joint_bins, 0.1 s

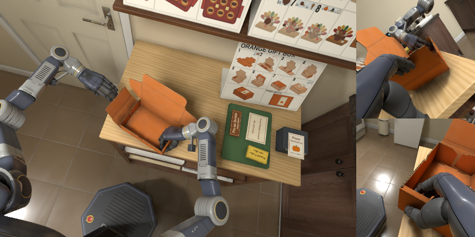R joints 24 64 -71 53 105 -95 -62, 467 -81 943, -43 1 -90, -11 99 7, 2, tips 23 40 123, 26 58 126, 4 55 124, -12 53 120, -28 52 109. L joints 51 72 -78 44 132 -97 -99, 523 271 1006, -2 -46 -89, 4 88 -46, 96, tips 15 12 123, 21 -105 124, 3 -106 125, -12 -107 121, -28 -104 102. Torso joints 633. Base. Camera 269 -149 1876, 35 9 -93, 47 -88 9

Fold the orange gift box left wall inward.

128 128 128 128 128 128 128 0 128 128 128 128 128 128 128 128 128 128 128 128 128 128 128 129 131 125 143 127 138 138 255 128 128 128 128 128 128 128 128 128 128 128 128 128 128 128 128 128 128 128
